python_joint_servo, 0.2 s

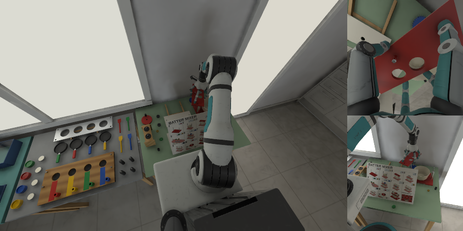R joints 23 56 73 0 51 91, 664 -251 1014, 0 0 -100, -40 -92 0, 101, tips 0 -64 147, 99 -33 139, 32 46 147, -32 46 147, -100 -33 138. Torso joints 860. Base. Camera 12 165 1794, 54 -16 -83, -28 -96 0
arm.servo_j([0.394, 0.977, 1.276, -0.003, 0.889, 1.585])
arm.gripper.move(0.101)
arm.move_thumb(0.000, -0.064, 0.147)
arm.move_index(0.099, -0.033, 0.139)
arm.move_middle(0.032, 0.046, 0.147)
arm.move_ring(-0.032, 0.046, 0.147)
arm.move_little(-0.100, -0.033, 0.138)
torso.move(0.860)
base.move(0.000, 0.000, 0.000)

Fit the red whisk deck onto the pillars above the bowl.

arm.servo_j([0.423, 0.972, 1.281, -0.002, 0.886, 1.723])
arm.gripper.move(0.086)
arm.move_thumb(0.000, -0.037, 0.143)
arm.move_index(0.094, -0.031, 0.142)
arm.move_middle(0.029, 0.023, 0.143)
arm.move_ring(-0.031, 0.025, 0.144)
arm.move_little(-0.094, -0.031, 0.142)
